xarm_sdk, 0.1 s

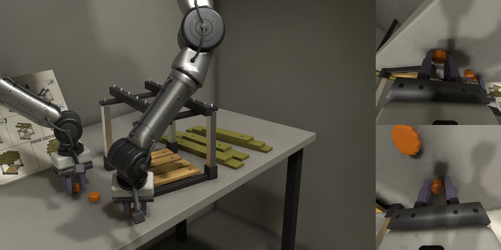R -11 -36 757, 0 0 -100, 11 -99 0, 27. L 188 60 763, -32 18 -93, -48 -88 -1, 28. Base. Camera 1052 -291 1317, -81 47 -35, 50 86 -1
right.set_servo_cartesian([-11.1, -35.9, 756.9, 179.9, 0.2, 6.1])
right.set_gripper_position(245)
left.set_servo_cartesian([187.9, 59.8, 763.0, -179.6, 21.8, -28.2])
left.set_gripper_position(251)
base.move(0.0, 0.0, 0.0)

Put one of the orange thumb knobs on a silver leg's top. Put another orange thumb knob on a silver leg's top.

right.set_servo_cartesian([-10.8, -37.0, 755.9, 179.9, 0.2, 6.1])
right.set_gripper_position(161)
left.set_servo_cartesian([187.9, 59.8, 763.1, -179.6, 21.8, -28.3])
left.set_gripper_position(166)
base.move(0.0, 0.1, 0.0)
